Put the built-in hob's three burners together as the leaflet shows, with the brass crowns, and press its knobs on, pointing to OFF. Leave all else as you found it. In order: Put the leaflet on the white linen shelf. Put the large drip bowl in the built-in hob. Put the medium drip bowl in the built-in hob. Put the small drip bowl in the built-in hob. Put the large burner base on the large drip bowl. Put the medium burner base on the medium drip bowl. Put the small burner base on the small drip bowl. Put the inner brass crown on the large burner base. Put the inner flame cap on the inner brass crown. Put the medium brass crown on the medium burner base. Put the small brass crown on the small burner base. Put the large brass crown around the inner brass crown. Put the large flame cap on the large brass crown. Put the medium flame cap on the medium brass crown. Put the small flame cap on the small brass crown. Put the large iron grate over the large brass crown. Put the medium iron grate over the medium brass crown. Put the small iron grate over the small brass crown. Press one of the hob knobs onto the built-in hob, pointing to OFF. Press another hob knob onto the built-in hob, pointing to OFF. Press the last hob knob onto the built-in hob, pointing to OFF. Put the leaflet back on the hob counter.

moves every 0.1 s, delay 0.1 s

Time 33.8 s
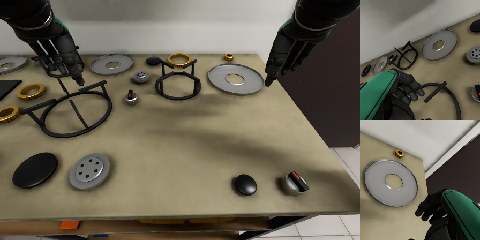C548 R552549330500600499545501589040t515519624i522574625m504574625r487574621l472577609e607540270 L441549328499600499549500413040t515481624i521426625m504426625r487425622l473423609e389539265

R500509499e502511506 L500509499e497511505
R500504499501500500500e502504503 L500504499501500500500e498505502
R500500498 L500499498e499500500
Le499499499
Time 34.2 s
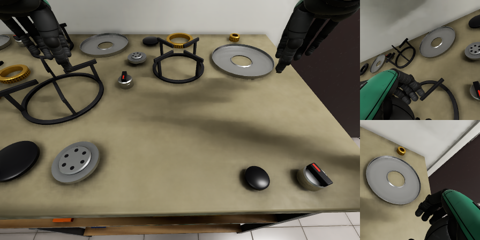C551 R552543325500600500545500589040t515519624i522574625m504574625r487574621l472577609e608533267 L441543323499600500549501413040t515481624i521426625m504426625r487425622l473423609e388533263

hold
hold
hold
hold
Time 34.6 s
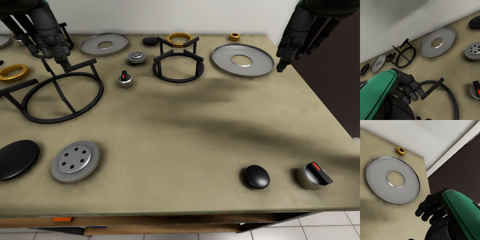C551 R552543326500600500545500589040t515519624i522574625m504574625r487574621l472577609e608534267 L441543323499600500549501413040t515481624i521426625m504426625r487425622l473423609e388533263

Lt499503501i499495501m500504498r500501499
Lt500513502i498485502m501517488r500514494l501506499
Lt500523500i496476500m502529468r502530476l504524491
R500500500 Lt500526498i495475497m502524458r502532457l507538470
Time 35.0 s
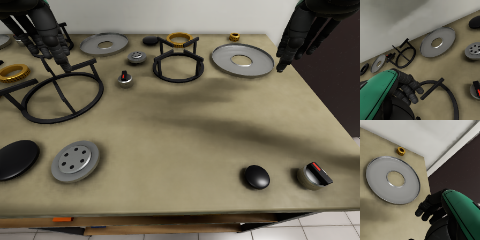C551 R552543326500600500545500589040t515519624i522574625m504574625r487574621l472577609e608534267 L441543323499600500549501413050t515493626i519411627m505445611r486441613l474433607e388533263

Lt500519497m502512464r504518455l505529457
Lr501505470l504512462
Lt500504499m500500493
Lr500500495
